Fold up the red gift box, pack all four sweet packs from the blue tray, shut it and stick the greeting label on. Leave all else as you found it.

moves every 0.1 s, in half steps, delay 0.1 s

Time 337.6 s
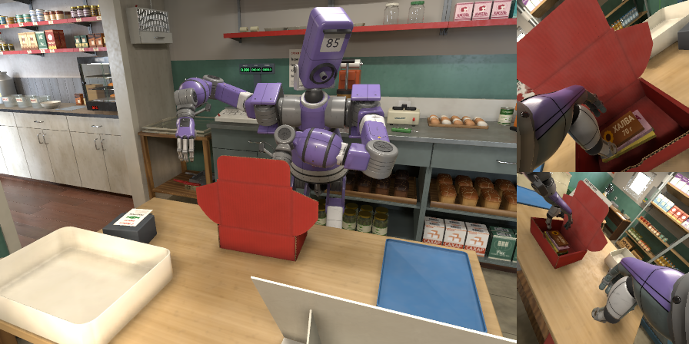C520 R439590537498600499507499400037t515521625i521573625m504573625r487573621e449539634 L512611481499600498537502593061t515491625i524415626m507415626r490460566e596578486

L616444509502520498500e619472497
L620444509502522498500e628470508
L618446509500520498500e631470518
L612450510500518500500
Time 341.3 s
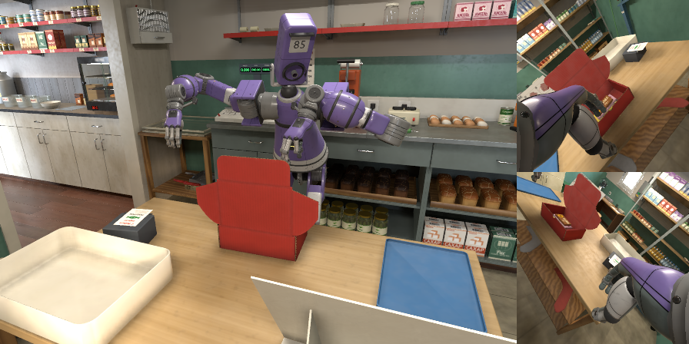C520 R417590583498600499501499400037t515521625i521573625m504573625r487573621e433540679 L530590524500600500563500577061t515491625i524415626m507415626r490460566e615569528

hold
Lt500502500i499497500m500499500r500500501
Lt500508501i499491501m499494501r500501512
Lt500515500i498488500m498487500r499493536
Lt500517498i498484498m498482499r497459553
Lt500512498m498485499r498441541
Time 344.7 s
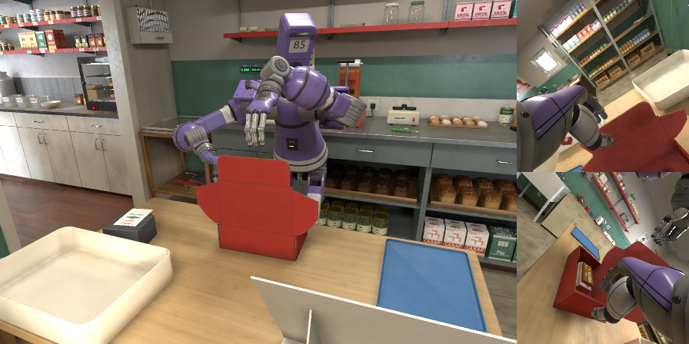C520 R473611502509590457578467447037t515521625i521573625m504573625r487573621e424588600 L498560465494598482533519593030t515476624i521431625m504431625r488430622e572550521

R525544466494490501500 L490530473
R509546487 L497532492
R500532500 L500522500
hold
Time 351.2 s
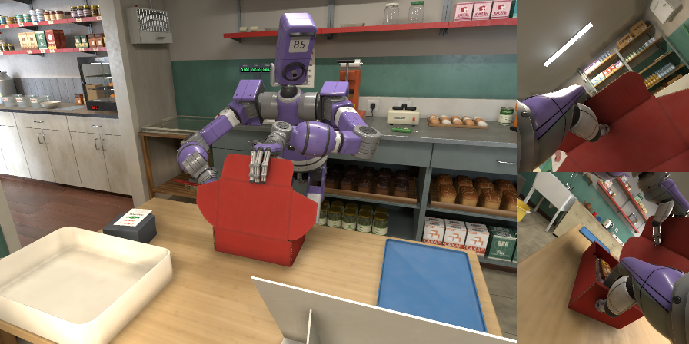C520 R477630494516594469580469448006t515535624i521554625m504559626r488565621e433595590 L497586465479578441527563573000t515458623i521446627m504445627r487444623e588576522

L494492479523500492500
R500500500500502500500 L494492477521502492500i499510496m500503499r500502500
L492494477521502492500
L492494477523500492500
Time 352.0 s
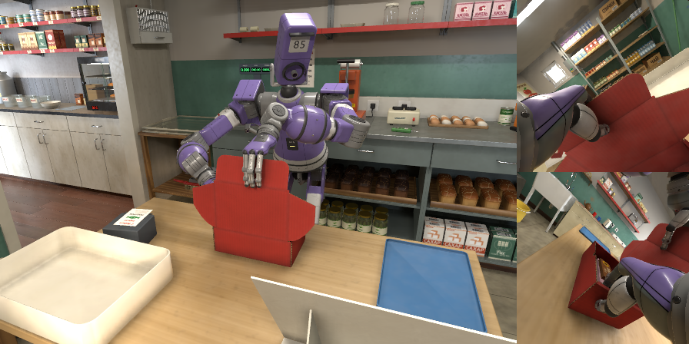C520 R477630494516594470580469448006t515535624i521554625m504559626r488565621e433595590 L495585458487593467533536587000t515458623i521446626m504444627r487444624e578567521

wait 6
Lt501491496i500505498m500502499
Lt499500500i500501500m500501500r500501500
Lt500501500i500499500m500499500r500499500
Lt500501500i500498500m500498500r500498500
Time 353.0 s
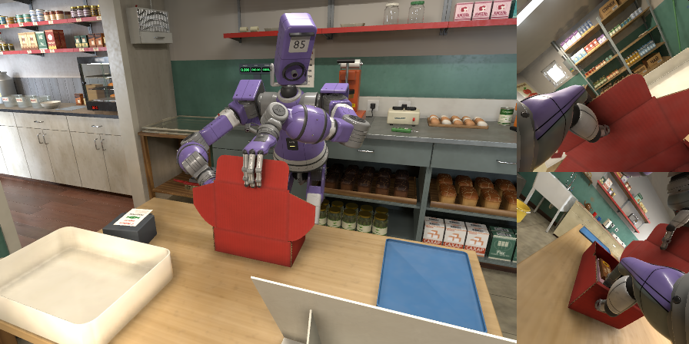C520 R477630494516594470580469448006t515535624i521555626m504559626r488565621e433595590 L495584457487593466533536587001t515461624i522445627m504444627r487444624e578567521

Lt500501500i500497500m500497500r500497500
Rm500494497r500496498 L500500500t500502500i500497500m500496500r500496500
Lt500509500i499491499m500492499r501493498
Lt500515500i499489499m500491499
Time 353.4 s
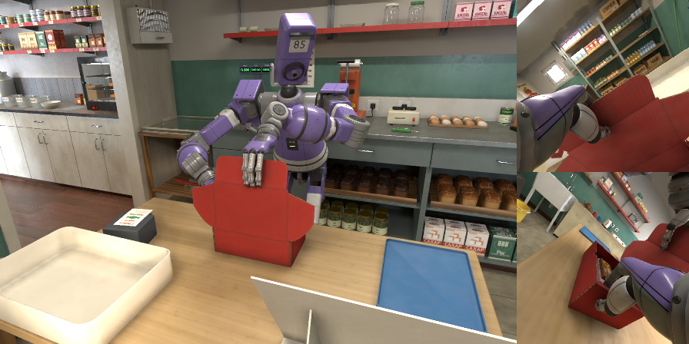C520 R477630494517594470580469448006t515535624i521555626m504559626r488564621e433595590 L495584457487593466532536587010t515464624i521441626m504439626r487439623e578567521

Lt500515500i500492499r501492498
Lt500508500r500495499
Rt507515495m500494498r500499499 L500500500t500501500
Lt500498500m500500499
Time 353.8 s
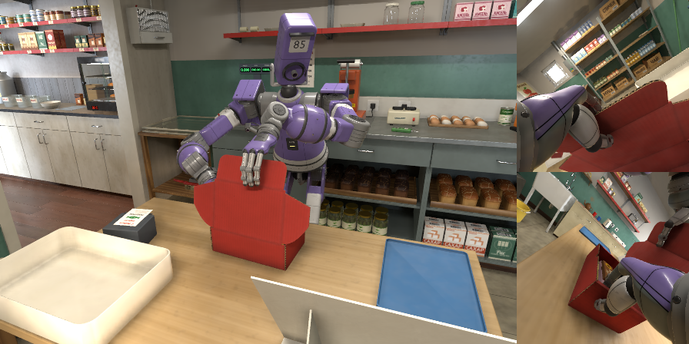C520 R477630494517594470580469448006t516536624i521555626m504558626r488563620e433595590 L495584457487593466533536587028t515476624i521433625m504433625r488432621e578567521

Li500501500r500501500
hold
L500490502
L501474506e502480498
Rt506515495 L503460508
L505456511502500498500
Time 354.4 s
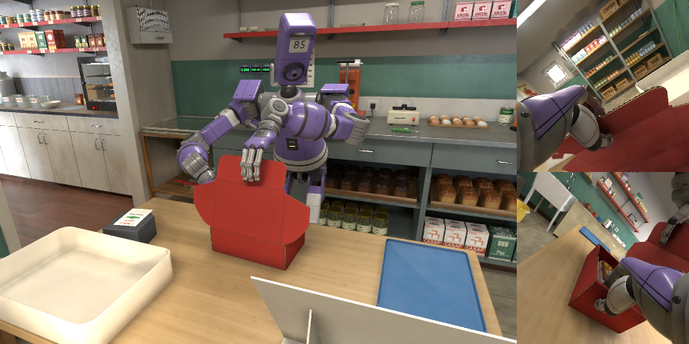C520 R477630494517594470580469448006t516536624i521555626m504558626r488563620e433595590 L495579458487593466532536587028t515476624i521434625m504433625r488433621e579564520

L503454510
L503454510t499499501
L503468508
L502484504
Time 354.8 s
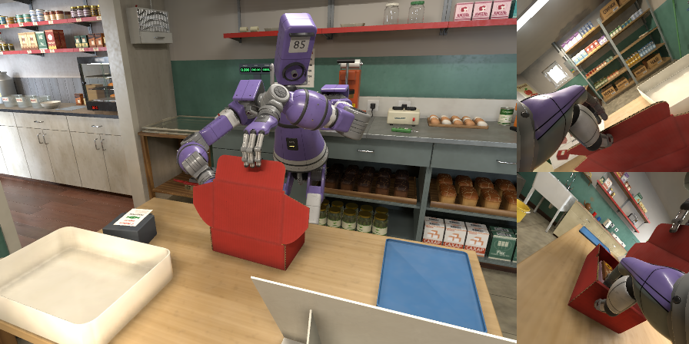C520 R477630494517594470580469448006t516536624i521555626m504558626r488563620e433595590 L496571461488594467533535588028t515476625i521434625m504433625r488433621e578560520

Rt505515495r501500500 Lt500498500
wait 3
Lt500498499
L498502500
hold
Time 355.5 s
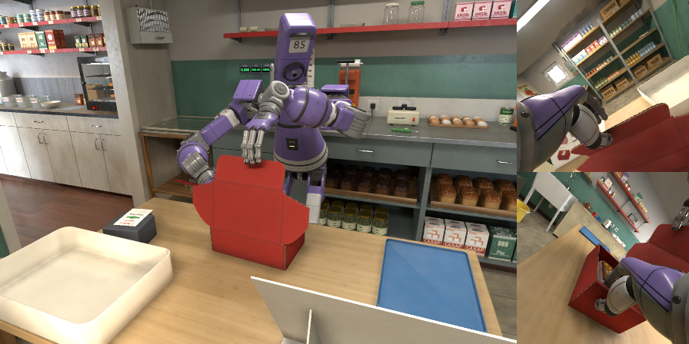C520 R477630494517594470580469448006t516536624i521555626m504558626r489564620e433595590 L496570461488594467533535588026t515474624i521434625m504433625r488433621e578559520

L500502500
Lt501500500
hold
Rt505519493i500489496m500493497r499500500 Lt500498500i500502500m500502500r500502500
Rt506530486i499483492m500490495r499498500 L498502504498504502500t500496500i500504500m500504500r500504500
Rt506533483i499480490m501489494r500497499 L497506510496508502500t500496500i500505500m500504500r500505500
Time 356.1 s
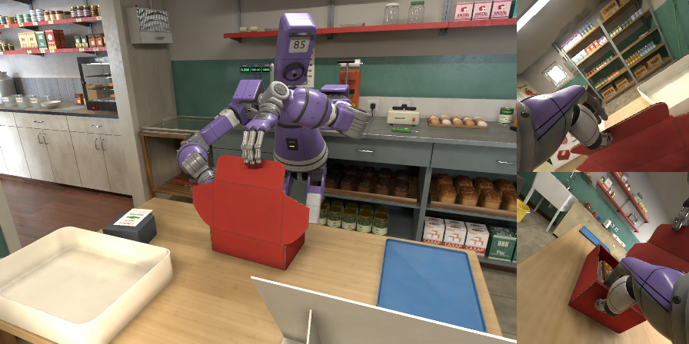C520 R477630494517594470580469448005t515536624i521555626m503558626r488564620e433595590 L496571461487593467534536587023t515473624i521435625m504435625r488435621e579560520

Rt507534483i499479490m501487494 L499506514496510502500t500501500i500505500m500504500r500505500
Ri500478490r500497499 L499506512496510502500t500503500i500505500m500504500r500505500
L497506512498510502500i500505500m500504500r500505500
Ri499479490 L497506512498510502500i500505500m500504500r500505500
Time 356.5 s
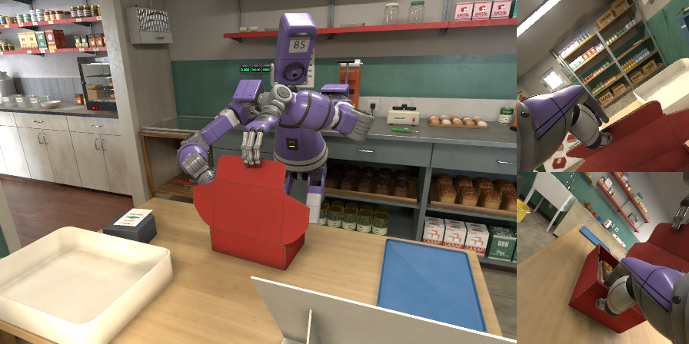C520 R477630494516594470580469448004t515537624i522554626m503558626r488563620e433595590 L495572463483592465540539583018t515474624i521442625m504440625r488441621e582562520

Li500505500m500504500r500505500
Li500505500m500504500r500505500
Li500505500m500504500r500505500
Lm500505500r500503500
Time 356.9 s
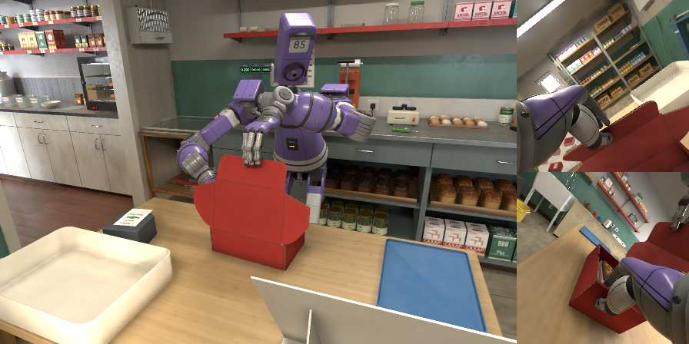C520 R477630494516594470580469448004t515537624i521554626m503558626r488563620e433595590 L495572464482592465541540582013t515474624i521448626m504445625r488448622e583563520

Lm500505500
L502502502498500500500t500492499i499504498m500500499
L507508511489500505500t502480495i499509496m500503498
L512516519479500510500t500494500i500499500m500501500
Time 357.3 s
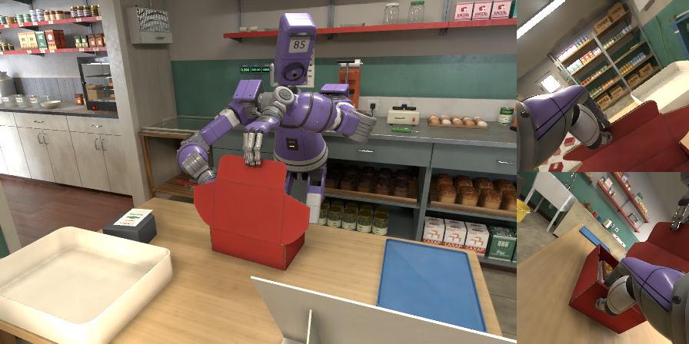C520 R477630494517594470580469448004t515537624i521554626m503558626r488563620e433595590 L495573465481590462541543580002t515467623i521453624m504448624r488449622e585564520

L514522523475500514500t500498500i500501500m500500501r500502500e544536506
L512528523473500514500t501486496i499511496m500502499r500504500e541542510
L510530521471500513500t503472488i498519490m501506496e535548511
L507532517470500515500t504469485i497521488m501508495r501506497e531554515
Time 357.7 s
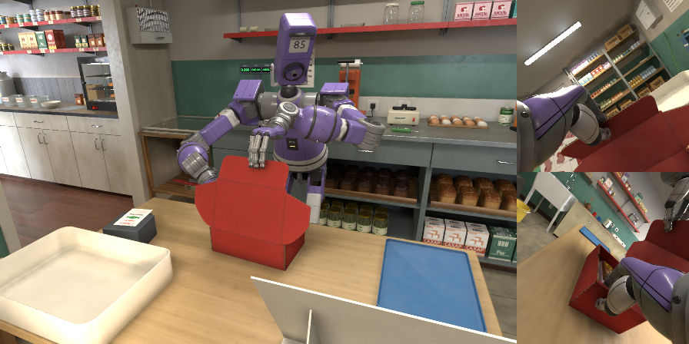C520 R477630494516594470580469448004t515537624i521554626m503558626r488563620e433595590 L498577469472578444535563569000t515464623i522452625m504450624r487451622e594573522

L503540510472500516500t504467484i496523487m501509496r502507496e523556516
L501540506475500512500i497524487
L500534502485500507500r501506497
Lm498508496
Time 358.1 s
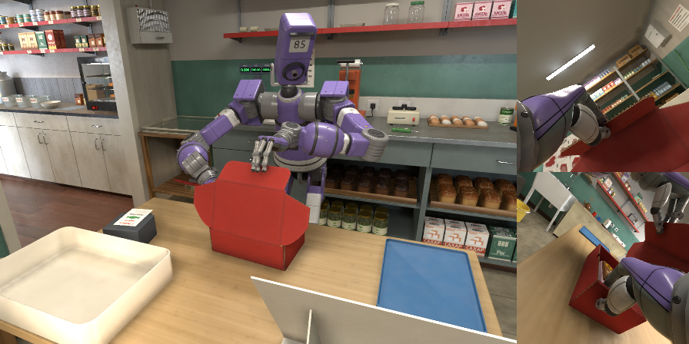C520 R477630494516594470580469448004t515537624i521555626m503558626r488563620e433595590 L499581471465563431529577556000t515464623i521453625m507452624r488452621e597582525

hold
hold
L498526498489500505500
L500536500477500512500
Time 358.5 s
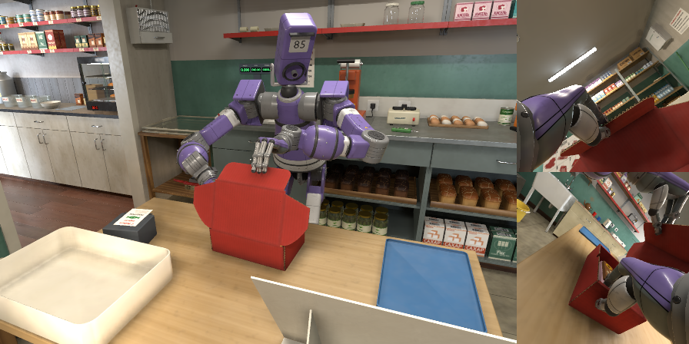C520 R477630494516594470580469448004t515537624i521555626m503558626r488563620e433595590 L499581471463560429527580553000t515465623i521453625m503452624r487452621e598584526

L502544502468500515500
L500544498466500517500e502560526
L497544492466500517500e492554523
L491542483468500517500e478548520
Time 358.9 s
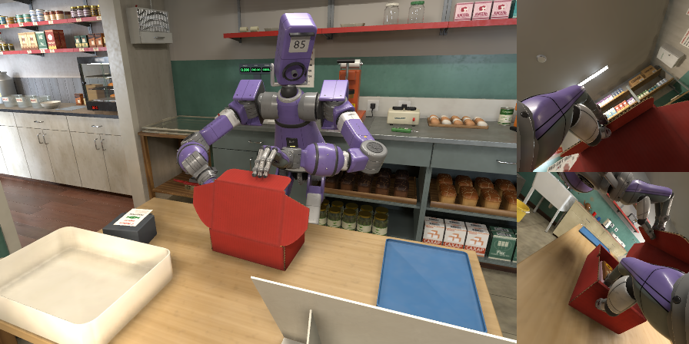C520 R477630494516594469580469448004t515537624i521555626m503558626r488563620e433595590 L499586472457534417516594530000t515465623i521452625m503451624r487452621e599596531

L488542477470500517500e466542517
L487544471470500517500e457534512
L485548468470498515500e445528507
L485548468473500514500
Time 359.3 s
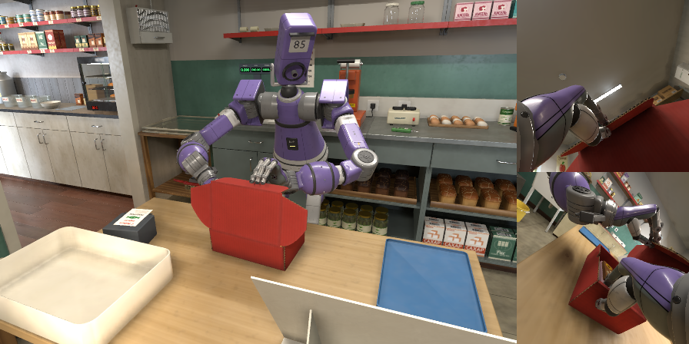C520 R477630494516594469580469448004t515537624i521555626m503558626r488563620e433595590 L496590467454505411503600505000t515465623i521452625m502450624r487452621e590603533

L488536479485500507500
hold
hold
Rt506533483m502487493
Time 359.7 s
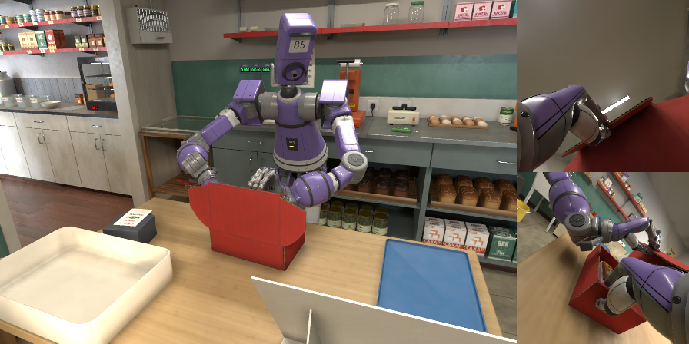C520 R477630494516594469580469448004t515537624i521555626m503558626r488563620e433595590 L495592465454495411498600495000t515465623i521451625m502450624r487452621e585604533

L498520496t503475490i498519491m502509496r501504498
L500524496508500497500t501491497i499507497m501503499r500501499
L504528498510500497500t500501500i500499500m500499500r500499500
L506528499510500497500t500501500r500499500
L508524497508500497500t500501500i500501500m500500499r500499499
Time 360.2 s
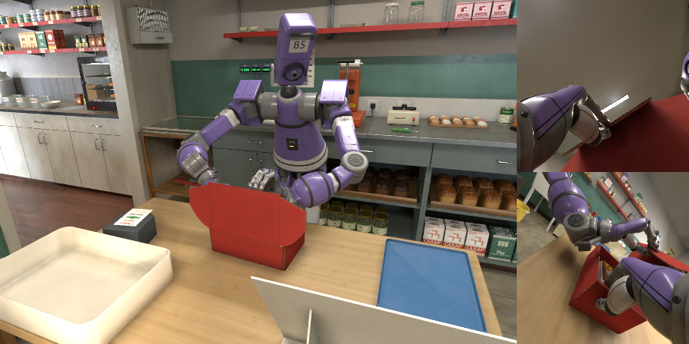C520 R477630494517594470580469448004t515537624i521555626m504558626r488563620e433595590 L496595466454497411499600497006t515468624i521447626m502446626r487449622e586605534

L510518497t500500499i500501499m500501498r500499499
L510518497506498497500t500502499i500494500m500496499r500495500
L505522490506498497500t500507499i500492497m500490499r501485500
L496524482506498497500t500508500i499487497m502489499r501487499
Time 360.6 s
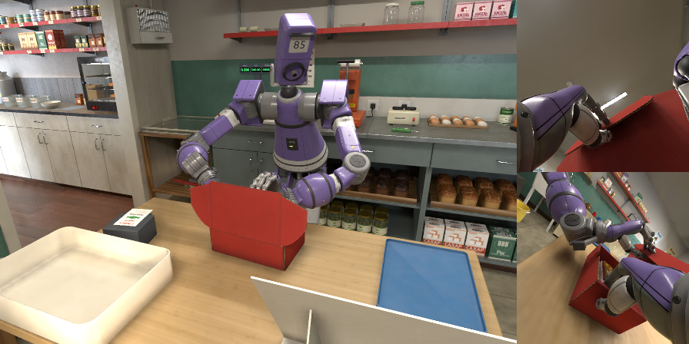C520 R477630494516594470580469448004t515537624i521555626m504558626r488563620e433595590 L497598466454501411501600500015t515471624i521441627m501440626r487444622e587606535

L492524479508500497500t500503501i499489497m502492499r501492499
L492522481510500497500t500498501i499493498m503497499r500498500
L495514488t500496501i500499500m503502499
L497508494t500497500i500504502m503505499
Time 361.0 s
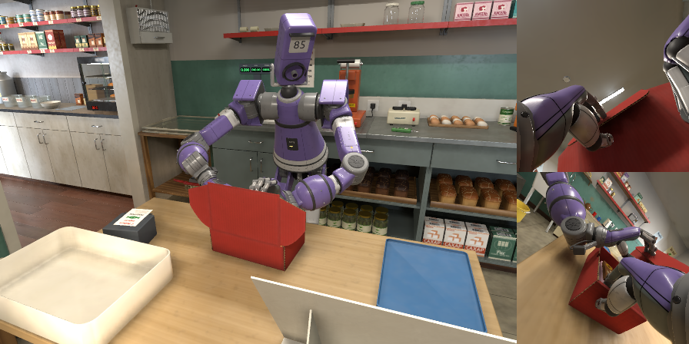C520 R477630494516594470580469448004t515537624i521555626m504558626r488563620e433595590 L496602462454506411503600505032t515475624i520428623m504427625r488432622e585606535

Li501506502m501506499r500502500
Lm501507499
Li500504500m500507499
Li500504500m500507499
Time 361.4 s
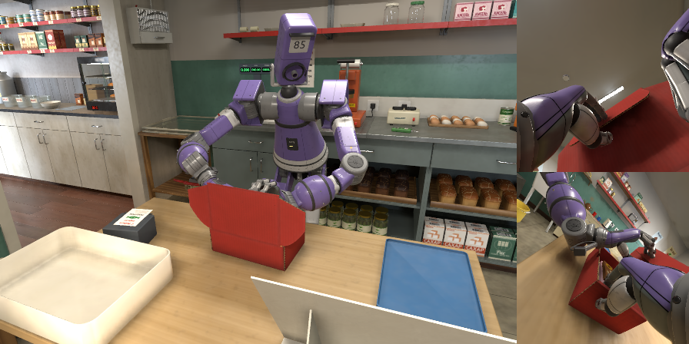C520 R477630494516594470580469448004t515537624i521555626m504558626r488563620e433595590 L496602462454506411503600506026t515472624i521432626m506431625r487434622e585606535

Lm499506499
Lm499506499
Rt506533484i499478489m501486493r501498500 Li500502499
hold
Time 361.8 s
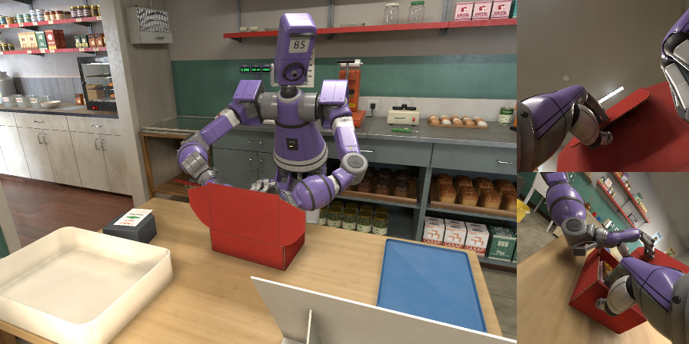C520 R477630494516594470580469448004t515537624i521555626m504558626r488563620e433595590 L496602462454506411503600506023t515472624i521435626m505434625r487434622e585606535

Li500499500m499503500r500499500
L504494504506500497500t500503500i500495500m499500500r500496500
L512478519513500493500
L518460528519498490500i500497500m500499500r500498500
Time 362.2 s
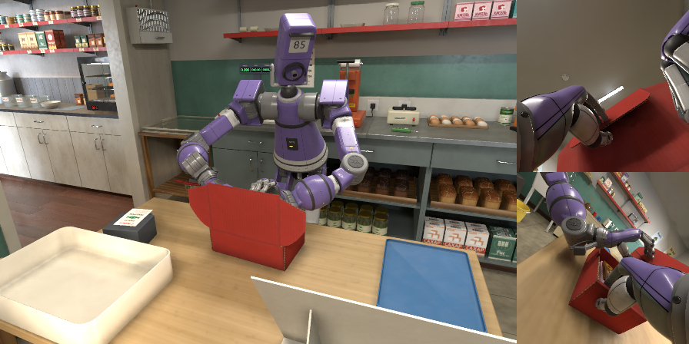C520 R477630494517594470580469448004t515537624i520555626m504558626r488563620e433595590 L496601463454510412504600509025t515474624i521433625m504434625r487432622e589605535

L515450530527500486500m500499500e553476495
L510444525536500481500e546458484
L504444518542500478500m500499500e528444474
L501444516544502476500m500499500e515434467
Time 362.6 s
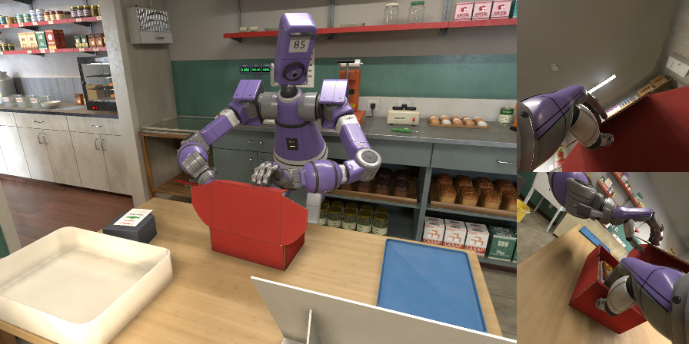C520 R477630494516594470580469448004t515537624i520555626m504558626r488563620e433595590 L499591469457534416515594531028t515475624i521431625m504433625r487431622e599597532

L499450514542502478500e505432468
L499468512530500485500m500499500e498448478
L499484506515500493500e499474490
hold
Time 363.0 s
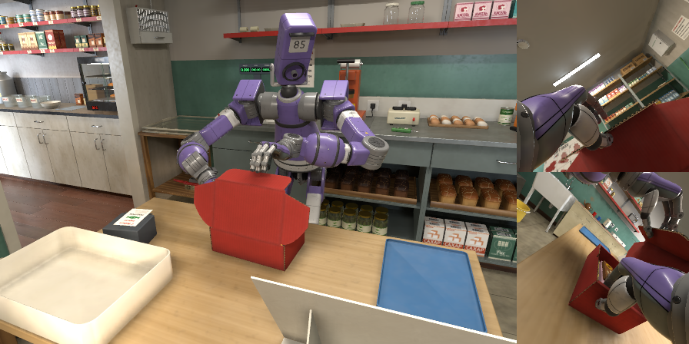C520 R477630494516594470580469448004t515537624i520555626m504558626r488563620e433595590 L499583473463559428527581553029t515475624i521431625m504432625r487431622e599587527

hold
Rt506531485m500487493r500497499 L500500500500500500500t500501500i500499500m500499500r500499500
Rt503516494i500490496m500494497r500499500
Rt500499500i500501500m501500500r500501500
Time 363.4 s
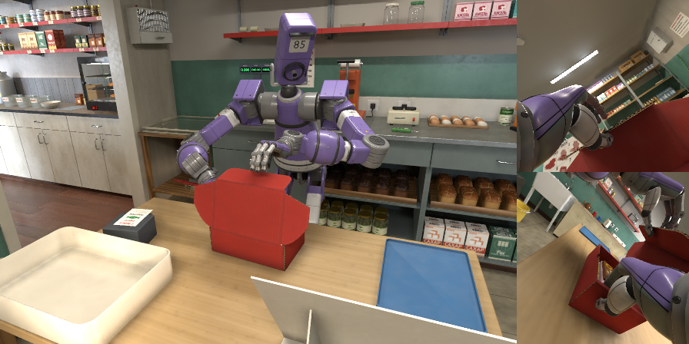C520 R477630494516594470580469448004t515537624i520554626m503558626r488563620e433595590 L500583472463560429528580553030t515476624i521431625m504431625r487430622e599587527

Rm501501500
Rt500499500i500501500m500502500r500502500
Rt500499500i500502500m500502500r500503500
Rt500498500i500503500m500503500r500504500
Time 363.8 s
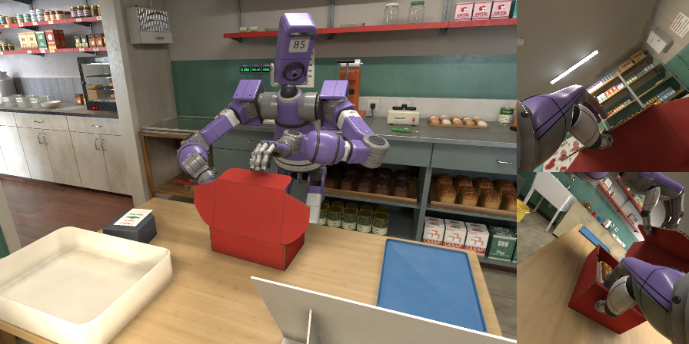C520 R477630494517594470580469448010t514533624i520557626m504560626r488564621e433595590 L500583473463560429528580553031t515476624i521430625m504430625r487430622e599587527

Rt501492499i500510499m500508499r500509501
Rt501490500i500512500m500509500r500512501
Rt500493500m500507500r499508501
Ri501504500m500503500r499502500
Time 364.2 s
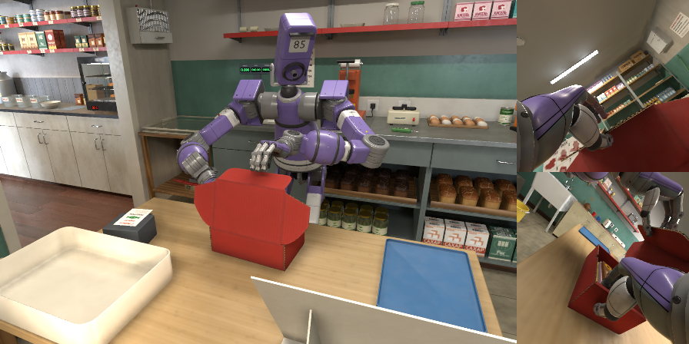C520 R477630494517594470580469448028t515525624i520567626m504568626r488576621e433595590 L500583473463560429527580553031t515476624i521430625m504430625r487430622e599587527

Rr499498500
Rr500497500
Rr500496500
Rr500496500
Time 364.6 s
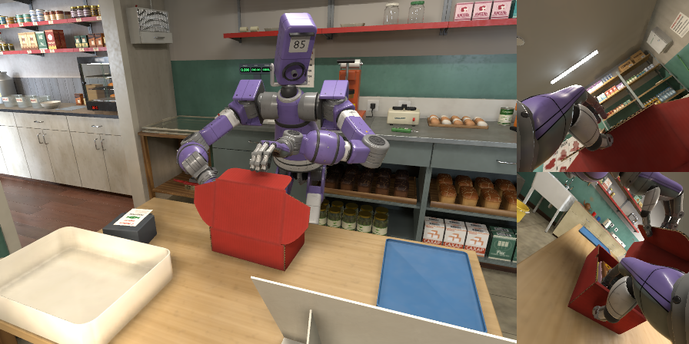C520 R477630494517594470580469448031t515524624i521569625m504570625r487574622e433595590 L500583473463560429528580553031t515476624i521430625m504430625r487430622e599587527

hold
hold
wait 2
R500484498496504502500 L507502515498500500500
R498460496488510505500 L519504538496500502500
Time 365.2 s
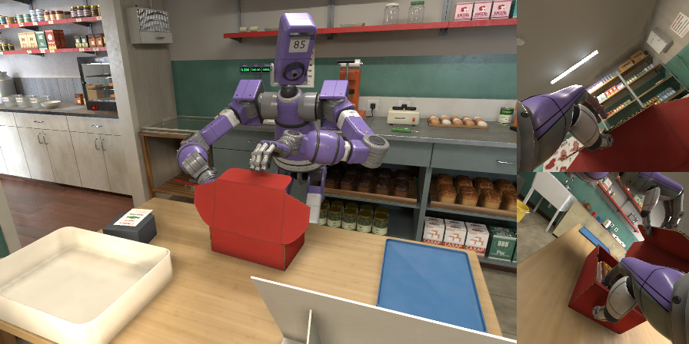C520 R477630494516594469579469448031t515524624i521569625m504570625r487571622e432595591 L500583473463560429527580553031t515476624i521430625m504430625r487430622e600587527

R494440495481516506500e472474520 L531504557496500504500
R492432495482522504500 L540504564495500506500
R480440504491528489500 L557506539505502511500e566500524
R462456517503534464500 L580508499522506518500e591478532
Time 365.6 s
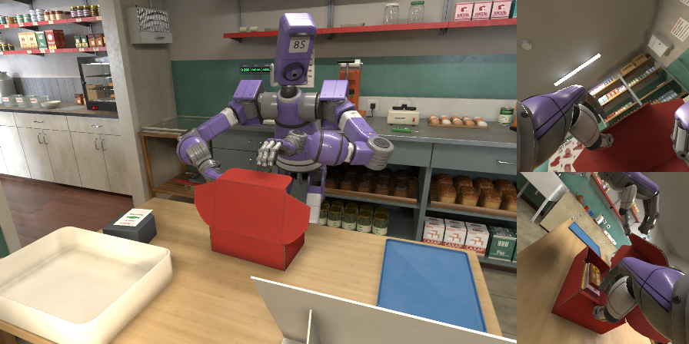C520 R475617492509590457573465441031t515524624i521569625m504570625r487571622e427590596 L507584485461557428525582551031t515476624i521430625m504430625r487430622e609590532

R452472524511536449500 L593508468534508523500e603460539
R449478528515536443500 L597506455538508524500
R449478530517536443500 L597504447540508524500
R449480530517536443500 L595506446542510526500
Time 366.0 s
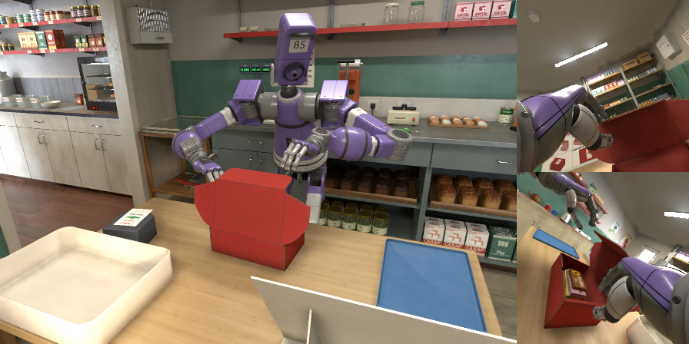C520 R466610498530586459538450422031t515524624i521569625m504570625r487571622e422590608 L526586478447565445516571569031t515476624i521430625m504430625r487430622e630581541

R449482528515536443500 L595506444542508526500
R450484524515536443500 L593508444542508526500
R460486516512530453500 L573508448534508521500e525452516
R474490504509522469500 L542506458525504516500e508462501
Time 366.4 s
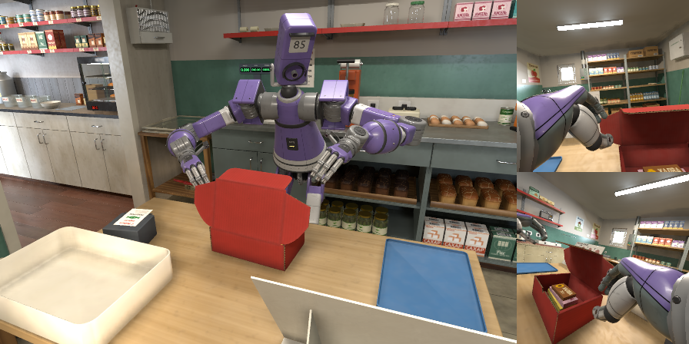C520 R456605503553573457494453412031t515524624i521569625m504570625r487571622e418589618 L545588467432567470509549587031t515476624i521430625m504430625r487430622e640571548

R482496496506516478500 L519508466519502514500
R484496495506514480500 L513512467517504512500
R484496497506514482500 L515512465517504510500
R482496494504514482500e496490504 L515510463517502512500
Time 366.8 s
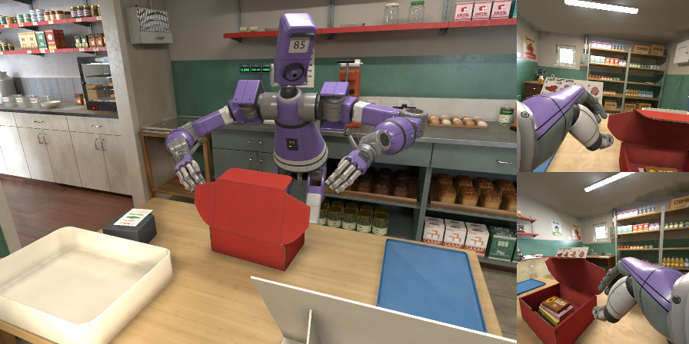C520 R452604503560566454476460412031t515524624i521569625m504570625r487571622e418588620 L550590460425563481508537593031t515476624i521430625m504430625r487430622e639566546

R479496486506520476500e498494498 L506514454519502514500e472514473
R476494476507524472500 L495518445521504514500e459540466
R476494472509526471500 L487524443523506516500
R475494468509530471500 L486524438524504518500
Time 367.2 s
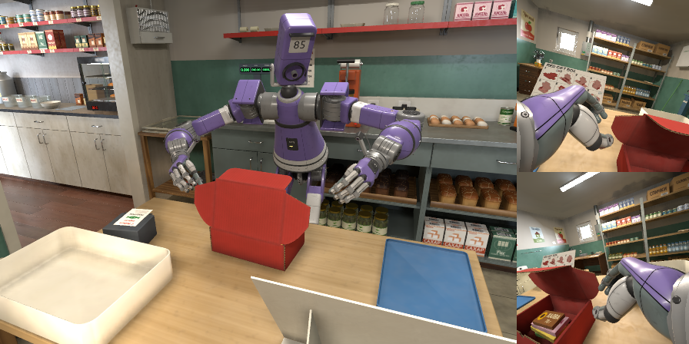C520 R447602499563557447456470415031t515524624i521569625m504570625r487571622e418589618 L550593450418557492507523597031t515476624i521430625m504430625r487430622e630572538

R473494465509532467500 L484526432524504518500
R473494461509534465500 L480528430526504518500
R490494453509532467500 L464526451523502516500
R513494447509530471500 L448518475517502514500
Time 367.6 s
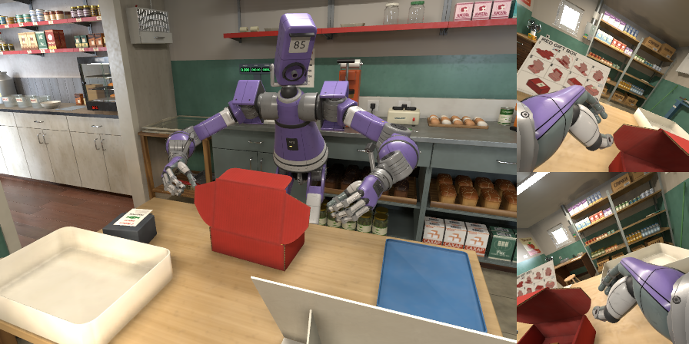C520 R442601490562546436432490427031t515524624i521569625m504570625r487571622e423597611 L545598436411545506509505599031t515476624i521430625m504430625r487430622e610579528

R534496455506518482500 L446510499509500507500
R547496466501508494500 L448504515
R551498474 L456502522
R544500478 L462500523e512494503
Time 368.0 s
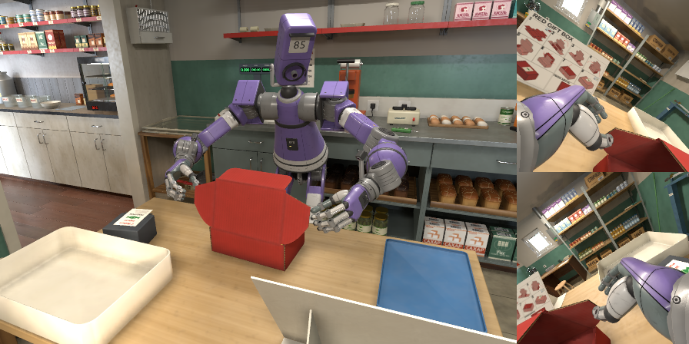C520 R450600481559541431424500435031t515524624i521569625m504570625r487571622e431603602 L534600437409540509510500600031t515476624i521430625m504430625r487430622e606580527

R530500485 L475500514
hold
hold
hold
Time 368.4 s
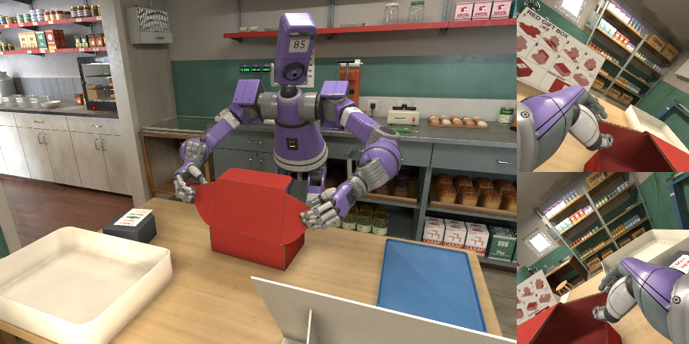C520 R454600479559541430424500435031t515524624i521569625m504570625r487571622e433604599 L529600440409541509509500600031t515476624i521430625m504430625r487430622e607579527

hold
Le498508502
Le494520503
Le492526503
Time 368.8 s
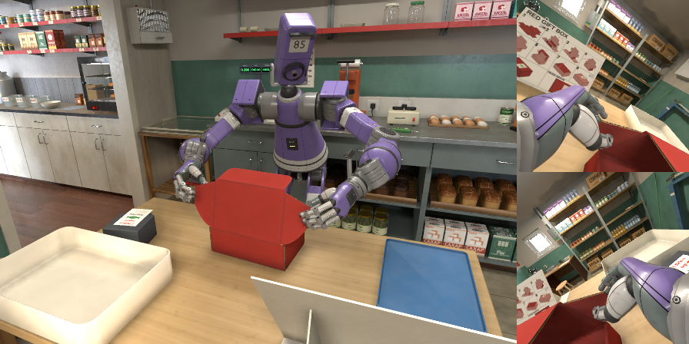C520 R455600479559541430424500435031t515524624i521569625m504570625r487571622e433604599 L529600440409541509510500600031t515476624i521430625m504430625r487430622e607581528

L500500500e489526505
R500498500 Le488526505
Le486528505
Rt500501500i500498500m500497500r500498500 Lt500498500i500502500m500502500r500502500e484528505
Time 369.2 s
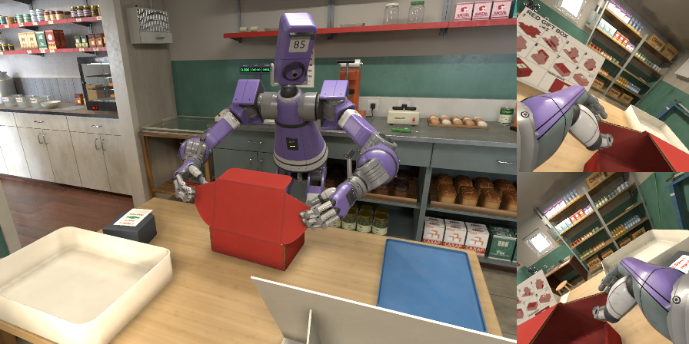C520 R454600479559541430424500435031t515524624i521569625m504570625r487571622e433604599 L530600440409541509510500600031t515476624i521430625m504430625r487430622e604587529

R500500500498500500500t500504500i500495500m500495500r500495500 L500500500498500502500t500495500i500505500m500505500r500505500
R502500500496500502500i500495500m500495500r500495500 L500500502496500502500t500495500r500505500e495516506
R502502500496500502500t500504500i500495500m500494500r500495500 L500500504496500502500t500495500i500505500m500505500r500505500
R502500500494500503500t500504500i500495500m500495500r500495500 L502502504494500503500t500496500i500505500m500505500r500505500
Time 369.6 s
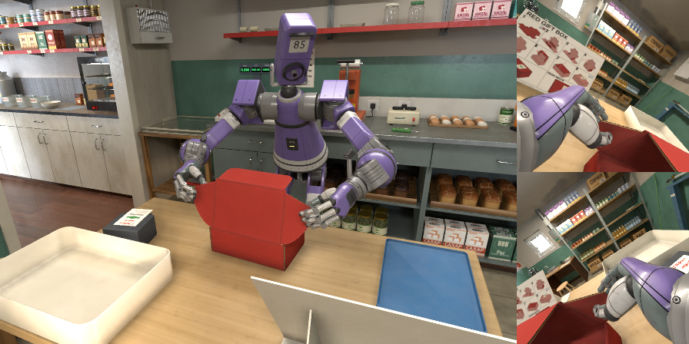C520 R455600479559540430424498435021t515528624i521564625m504564626r487565622e434605600 L529600440409540508510502600021t515471624i521435625m504436625r487435622e603591530

R502500502494500503500t500504500i500495500m500494500r500495500 L502500502494500503500t500496500i500505500m500505500r500505500
R502502502494498503500t500504500i500495500m500494500r500495500 L500502502494500503500t500496500i500505500m500505500r500505500
R502502500494498503500t500504500i500495500m500494500r500495500 L500500502494500503500t500496500i500505500m500505500r500505500
R502502500494500503500t500504500i500494500m500494500r500495500 L500502504494500503500t500501500i500505500m500505500r500501500
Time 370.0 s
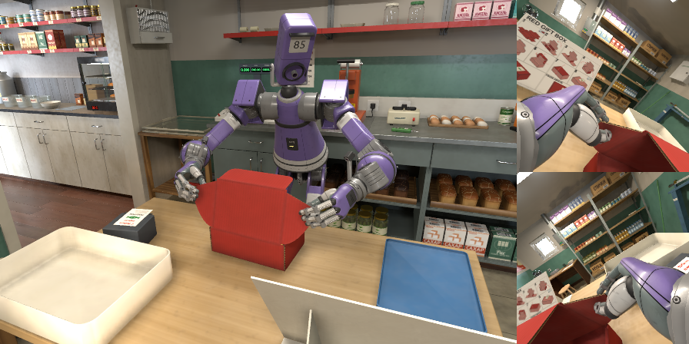C520 R455600479558538428425492435010t515532624i521558626m504556626r487560622e434606601 L530600440408538506509508599011t515468625i521442625m504442625r487440622e603593531

R504500500494500503500t500499500i500494500m500494500r500500499 L500502504494498503500i500505500m500505500
R504502500494500503500i500494500r500501499 L500502502494498503500i500505500m500505500
R502502500494500501500t500506499i500498499m500499499r500498499 L502500502494500503500t500496499i500501499m500500499r500501499
R502500502494500501500t501513497i499496497m500499498r500499500 L502502504494500503500t501490498i499504498m500501499r500502499
